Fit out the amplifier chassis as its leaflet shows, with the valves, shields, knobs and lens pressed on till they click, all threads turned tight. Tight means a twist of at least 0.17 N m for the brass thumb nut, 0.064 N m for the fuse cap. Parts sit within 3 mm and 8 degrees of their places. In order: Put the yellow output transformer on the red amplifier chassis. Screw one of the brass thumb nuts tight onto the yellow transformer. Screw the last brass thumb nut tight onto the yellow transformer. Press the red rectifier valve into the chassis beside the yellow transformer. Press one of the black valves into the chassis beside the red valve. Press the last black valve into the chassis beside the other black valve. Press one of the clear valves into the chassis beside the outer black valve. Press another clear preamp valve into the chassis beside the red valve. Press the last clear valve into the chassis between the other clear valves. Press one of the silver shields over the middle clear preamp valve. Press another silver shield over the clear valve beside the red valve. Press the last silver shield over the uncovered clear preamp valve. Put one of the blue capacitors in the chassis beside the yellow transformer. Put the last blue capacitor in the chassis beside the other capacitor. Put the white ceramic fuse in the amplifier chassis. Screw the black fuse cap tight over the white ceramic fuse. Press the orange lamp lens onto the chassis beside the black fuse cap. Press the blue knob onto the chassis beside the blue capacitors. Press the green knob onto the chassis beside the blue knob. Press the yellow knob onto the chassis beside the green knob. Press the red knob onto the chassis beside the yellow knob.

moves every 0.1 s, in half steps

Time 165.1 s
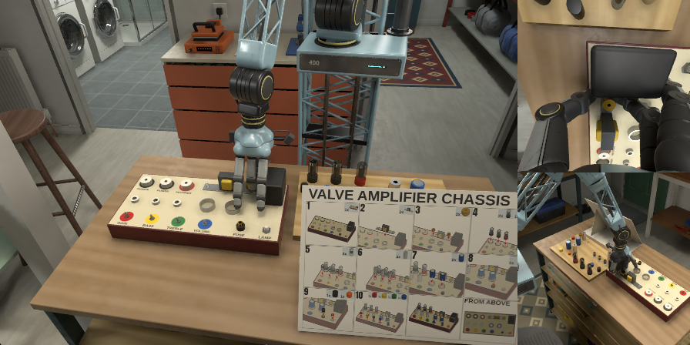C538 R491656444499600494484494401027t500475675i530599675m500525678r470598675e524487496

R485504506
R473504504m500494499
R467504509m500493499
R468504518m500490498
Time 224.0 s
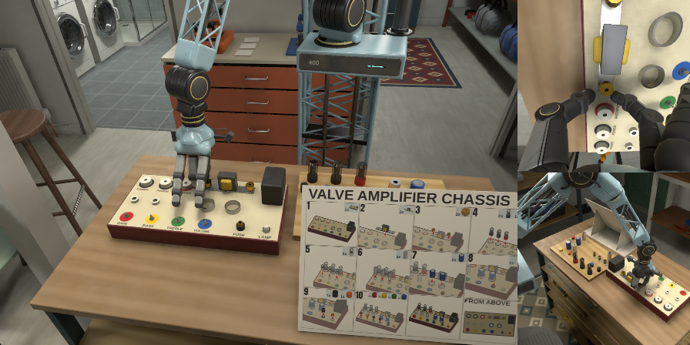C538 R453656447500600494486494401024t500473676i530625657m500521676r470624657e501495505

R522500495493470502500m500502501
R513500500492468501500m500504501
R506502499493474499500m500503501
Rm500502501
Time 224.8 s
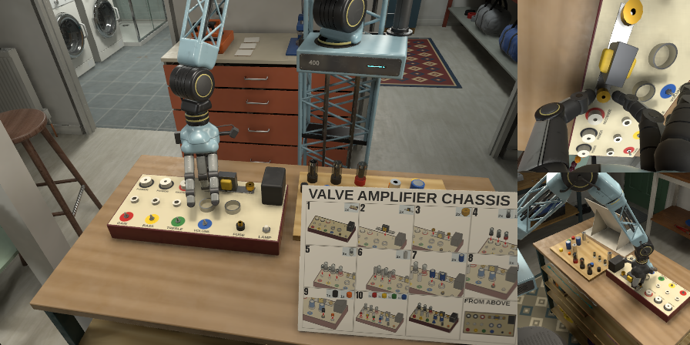C538 R455656447501599489508489401028t500473676i530625657m500525678r470624657e497494510

Rt500504500m500495500
Rt500504500m500495500
Rt500504500m500495500
Rt500505499i500499501m500491497r500499501
Rt500517493i500494505m500473487r500494505
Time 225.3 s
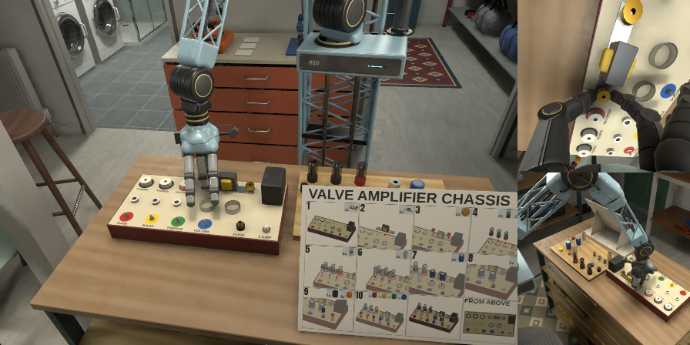C538 R455656447501599489508488401020t500477676i530625657m500520679r470624657e497494510

Rt500527487i500493506m500459476r500493506
Rt500528486i500492506m500458475r500492506
R501500498500508500500t500529486i500492506m500457475r500492506
R501500498500520500500t500529486i500492506m500455474r500492506
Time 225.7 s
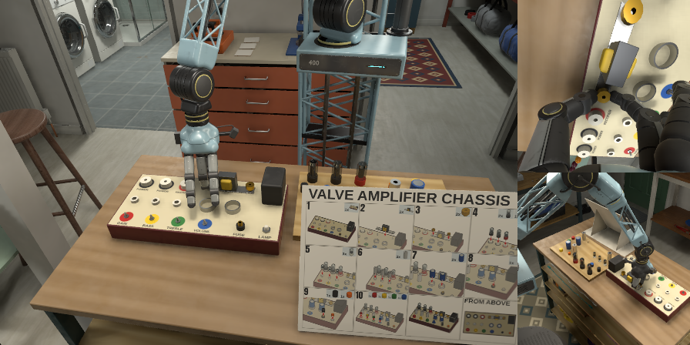C538 R455656447501599489507489401017t500479675i530616664m500519677r470615664e497494510

R501500498500530500500t500530485i500492505m500455473r500492505
R501500498500534500500i500492505r500492505
R501498498500534500500i500492505r500492505
R501498498499534502500i500492505r500492505
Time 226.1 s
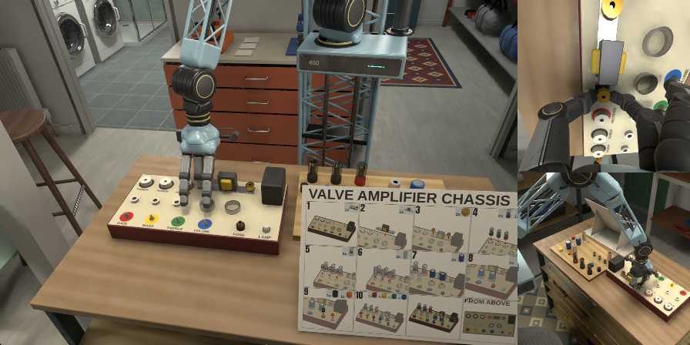C538 R455656447499599489484489402017t500479675i530606671m500518677r470605671e501493507

R501500498499534502500i500492505r500492504
R501498498500534500500
R501498498502530501500m500455474r500496502
R501498498502522501500i500499500r500496501
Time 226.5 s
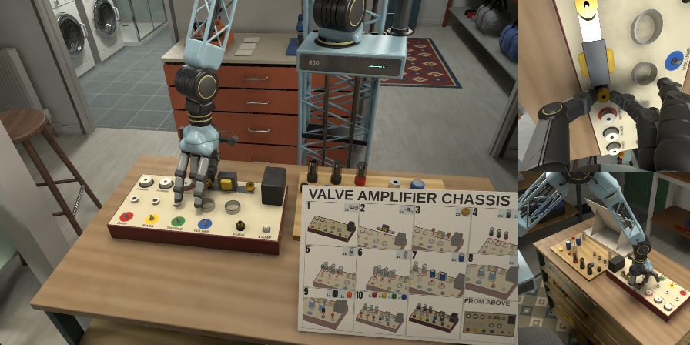C538 R455656447496599490462489408017t500479675i530598675m500519677r470597675e506493503

R502498497500514500500
R501500498500512500500
R503502500500500500500t500529486i500498501m500456474
hold
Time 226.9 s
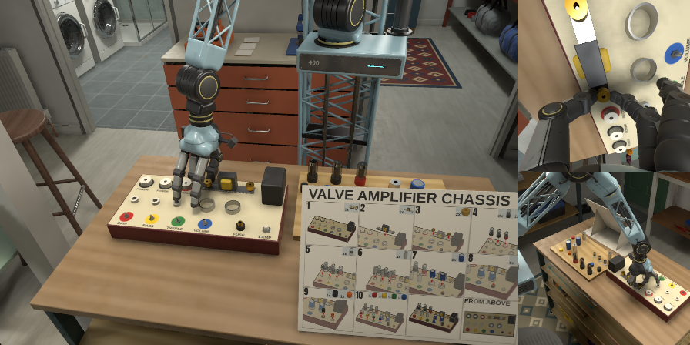C538 R455656447496599490457489410017t500479675i530597675m500519677r470594676e507493502

hold
hold
hold
R501500498t500525489i500499500m500461479
R501498498t500511496m500482493
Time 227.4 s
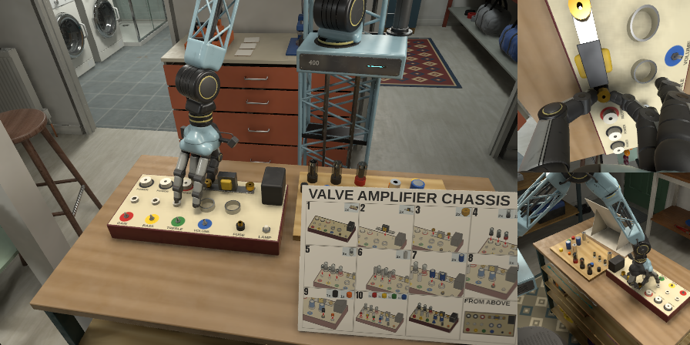C538 R455656447496599490458489410017t500479675i530595676m500519677r470594676e507493502

Rt500499500i500501500m500499500
R503498500i500501500m500501500
R503498500
R503496500t500500499m500500499
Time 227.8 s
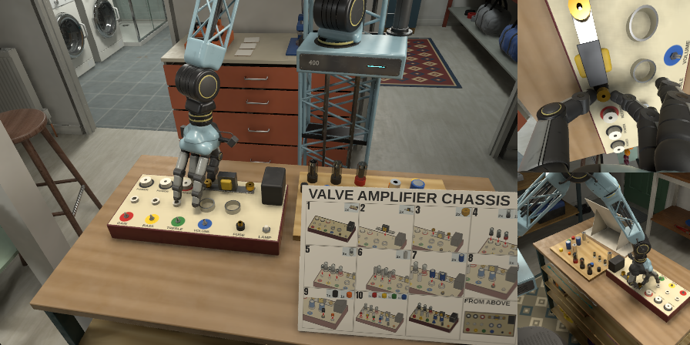C538 R455656447496599490458489410022t500476675i530596676m500521678r470594676e507492502

R503482500t500498499i500503498m500502499r500504498
R506466499t500494500i500509495m500507500r500510495
R517444501500498500500t500489500i500517490m500511500r500515492
R534430502500496500500t500488501i500518489m500511500r500520489
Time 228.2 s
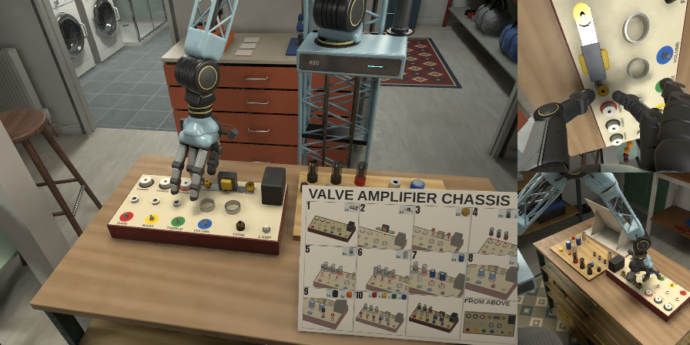C538 R457649447496599490458489410033t500471675i530605671m500528678r470603671e510488505

R562432503502492501500t500491501i500516489m500509500r500514491
R587446506503490500500i500512491m500505500r500512491
R602466507503488500500i500508494r500508493
R606480508503488500500r500507495
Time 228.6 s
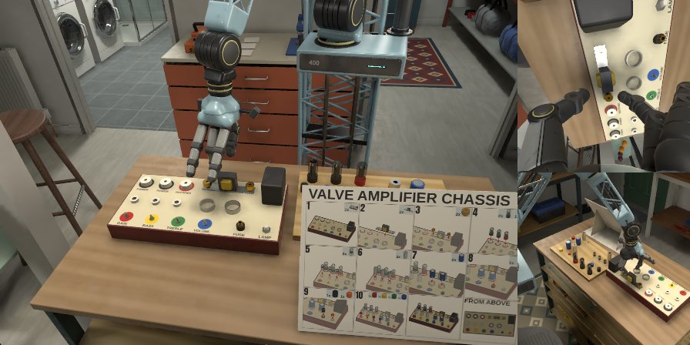C538 R473636448496599490464489407050t500463676i530623659m500536678r470621660e523477512

R611492509504488498500i500502498
R612496507504488498500
R611500509501488498500i500502498
R611500509501486498500i500503497
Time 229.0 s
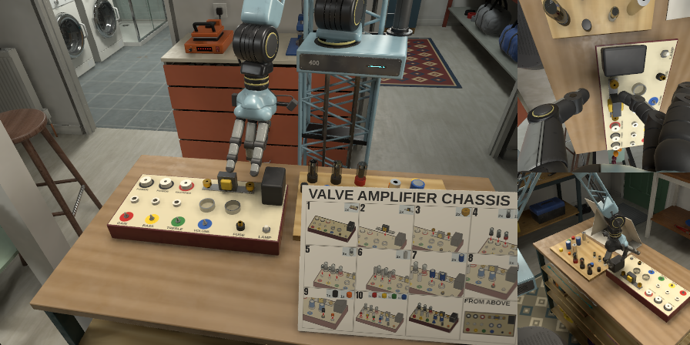C538 R496635450497600491473490404050t500462676i530622659m500536678r470624657e534472514

R612500510503486500500
R613500509503488500500
R612498507503488500500
R611498509501488498500
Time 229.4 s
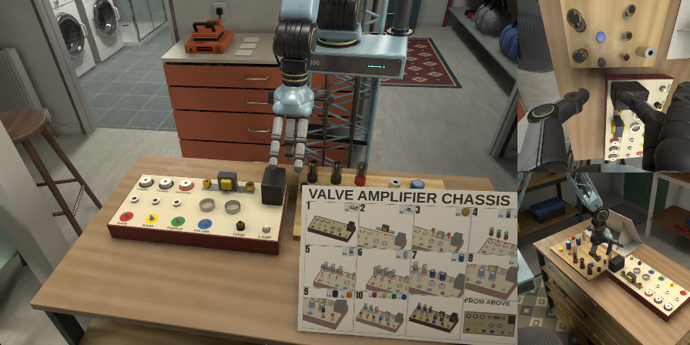C538 R519634453498600492482491402050t500462676i530622659m500536678r470624657e546468515

R612500507501488498500
R612500507504486498500
R612500507504486498500
R611502509503488500500
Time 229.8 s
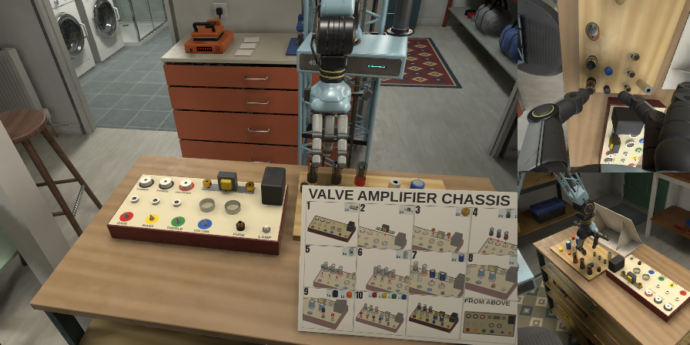C538 R542633454499600493492493401050t500462676i530622659m500536678r470624657e556466516

R609508510501488498500
R606518508501488498500
R585536506503490500500
R559550503503492500500
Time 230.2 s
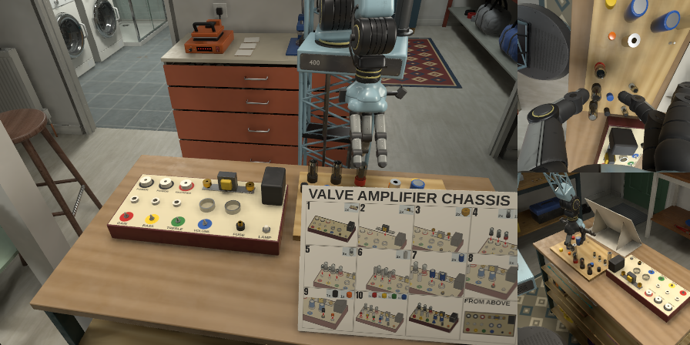C538 R563637457499600494500494400050t500462676i530622659m500536678r470624657e566467514

R528550500
R505538497
R491524495
hold
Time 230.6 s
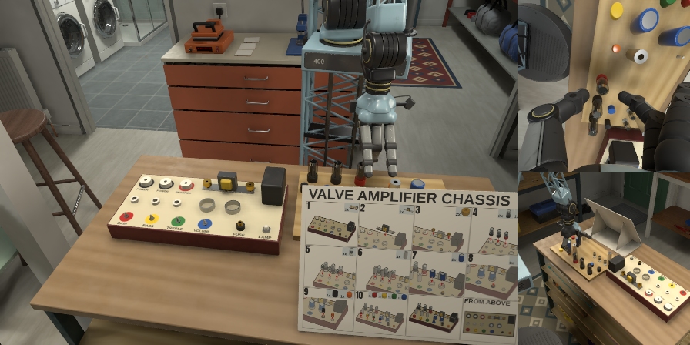C538 R569644457499600495502495400050t500462676i530622659m500536678r470624657e566471506

R487508494
R495504496
hold
hold
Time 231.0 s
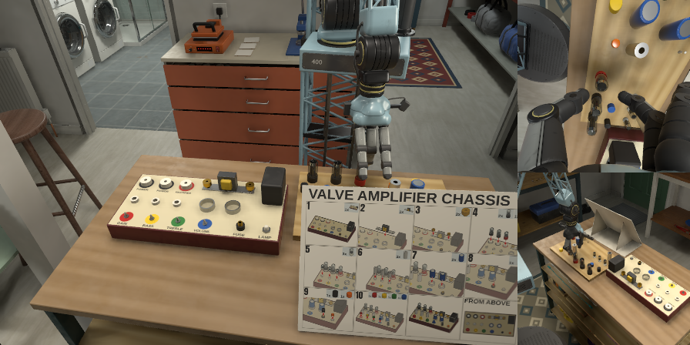C538 R566645457500600495501495400050t500462676i530622659m500536678r470624657e565471505

hold
R513502500499500502500
hold
hold
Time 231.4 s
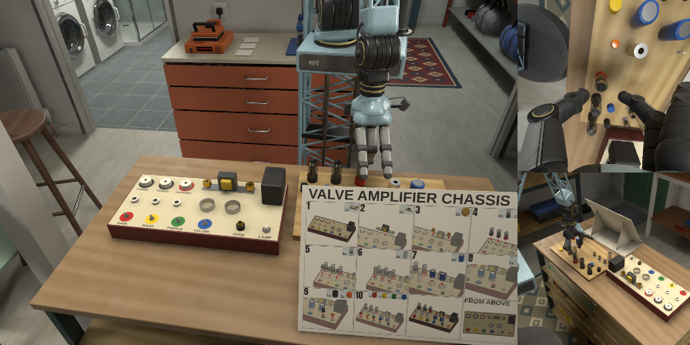C538 R566644457500600494501494400050t500462676i530622659m500536678r470624657e568471506

hold
hold
R495506496
hold
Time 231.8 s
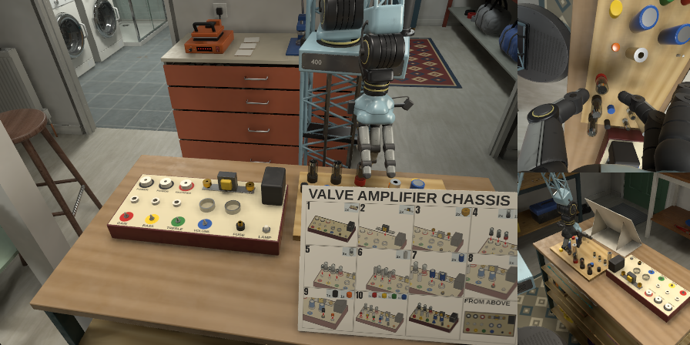C538 R568644457499600494502494400050t500462676i530622659m500536678r470624657e567471506

hold
R489506494
hold
hold
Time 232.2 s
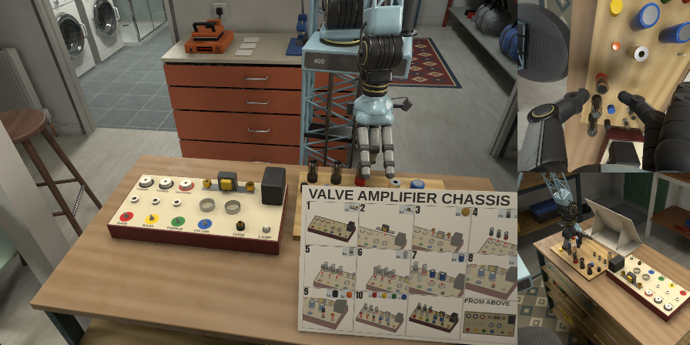C538 R567645457500600494501494400050t500462676i530622659m500536678r470624657e564472505

R497518498501500498500t500504500i500502498m500497500
R498534499501498498500t500507500m500493500
R501544498t500510500m500490500
R504544498t500511500i500503497m500489500
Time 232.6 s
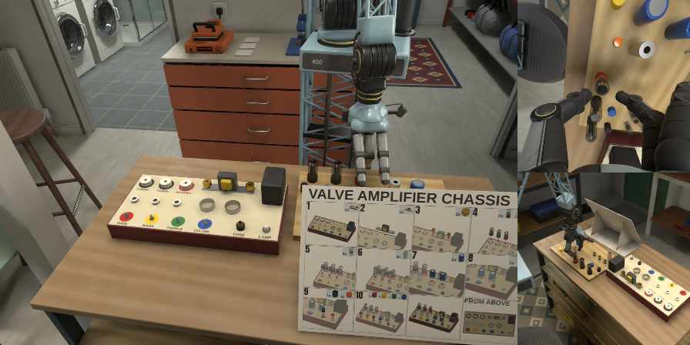C538 R565650457501600495502495400039t500468676i530621660m500530678r470624657e563475500

R506538499t500511500m500489500
R508530499t500508498i500502498m500489497r500498501
R507518501t500501500i500504496m500500501r500500499
R507508501502500501500t500507498i500503497m500491497r500499501
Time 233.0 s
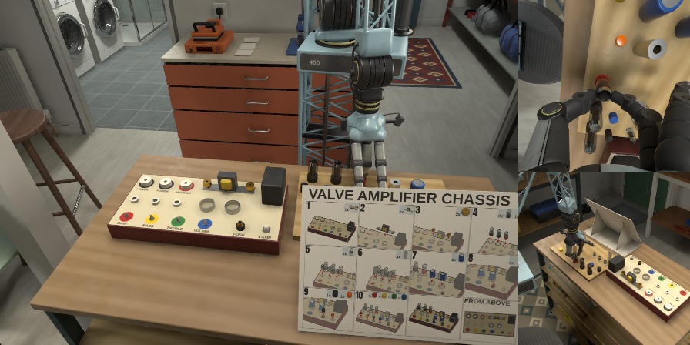C538 R565656457501600495502495400021t500476676i530620661m500521677r470623658e566478495

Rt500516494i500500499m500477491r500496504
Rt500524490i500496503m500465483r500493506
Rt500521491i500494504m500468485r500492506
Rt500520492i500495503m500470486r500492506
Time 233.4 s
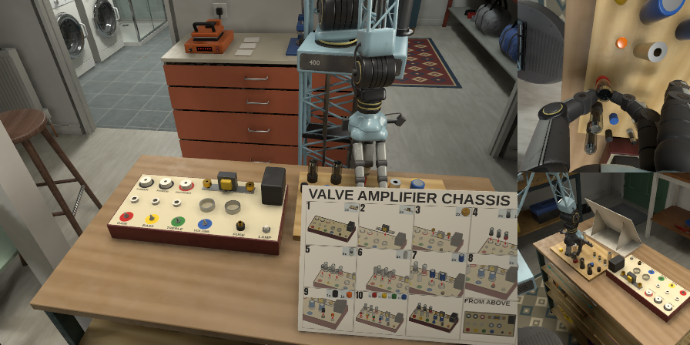C538 R566656457501600495502495400017t500479675i530612667m500519677r470617663e567478495

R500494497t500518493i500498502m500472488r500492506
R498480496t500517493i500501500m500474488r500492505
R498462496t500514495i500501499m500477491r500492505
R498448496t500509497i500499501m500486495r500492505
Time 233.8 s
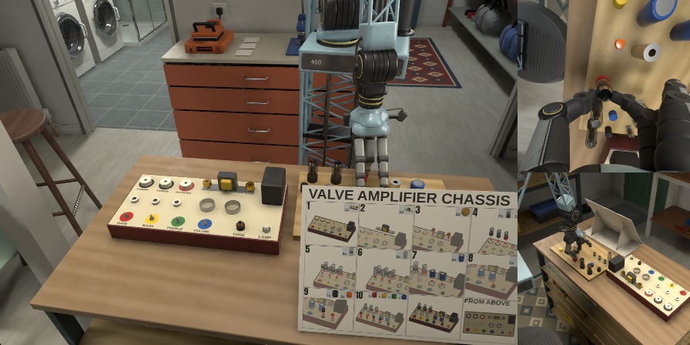C538 R566651457500600495502495400009t500482674i530608670m500514675r470607670e565475499

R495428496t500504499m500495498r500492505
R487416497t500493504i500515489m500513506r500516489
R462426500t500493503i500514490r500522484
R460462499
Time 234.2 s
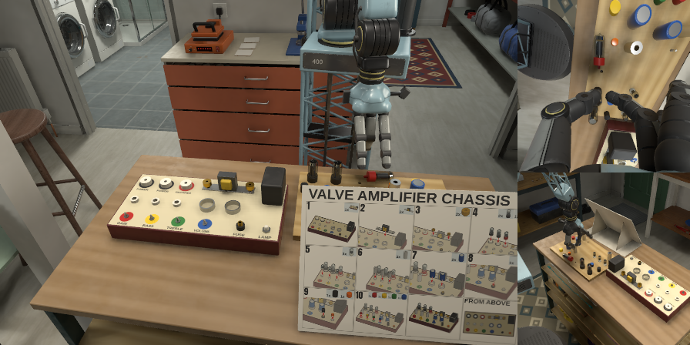C538 R563635457500600495502495400011t500482675i530617664m500516677r470616664e562466515

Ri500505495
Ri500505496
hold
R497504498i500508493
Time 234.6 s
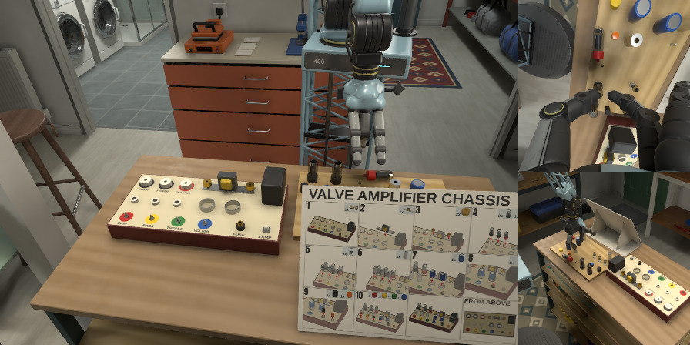C538 R560633457501600495502495400016t500479676i530620661m500518678r470624657e559466516

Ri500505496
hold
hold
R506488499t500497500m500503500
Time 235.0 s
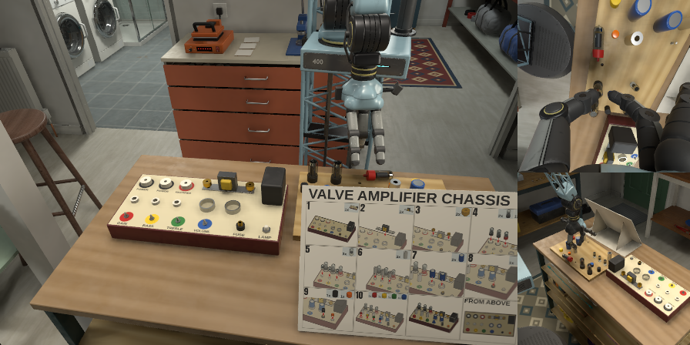C538 R559634457501600495502495400016t500479676i530624657m500518678r470624657e559466516

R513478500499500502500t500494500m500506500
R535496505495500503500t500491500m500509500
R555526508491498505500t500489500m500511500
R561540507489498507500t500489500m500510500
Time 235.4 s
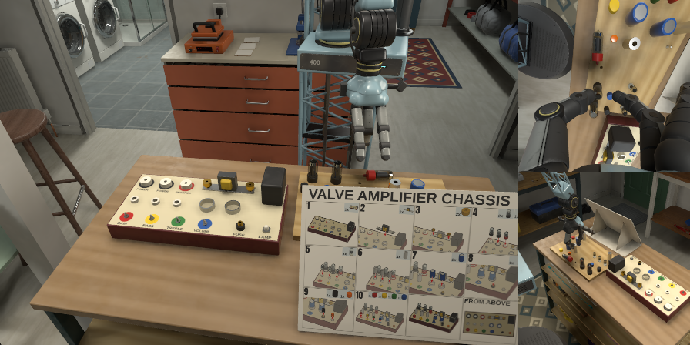C538 R564633458500600492502492400033t500471676i530625657m500527678r470624657e565464519

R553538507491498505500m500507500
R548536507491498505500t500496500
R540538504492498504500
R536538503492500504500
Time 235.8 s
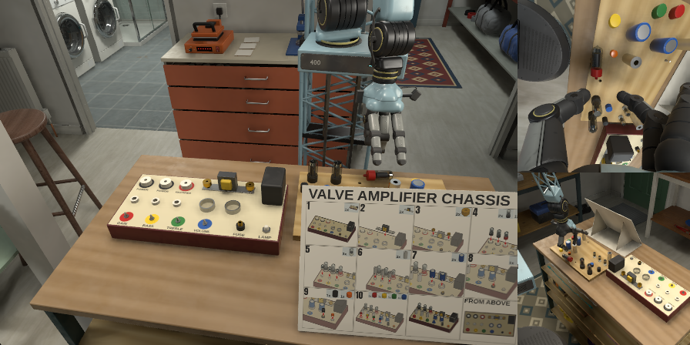C538 R574640460496599485504485401047t500464676i530625657m500534678r470624657e577467514

R529538502493500502500
R524536502493498502500
R517540501493500502500
R517546501493500502500
